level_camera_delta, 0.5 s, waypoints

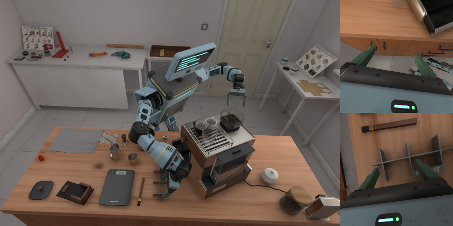R 1 1034 529, -48 88 -3, -5 0 100, 99. L 545 902 1139, -7 76 -65, -98 7 18, 110. Base. Camera 1075, 2 66 75, 100 -3 0

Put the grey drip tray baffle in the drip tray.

R498518500 L500500500 B500500500
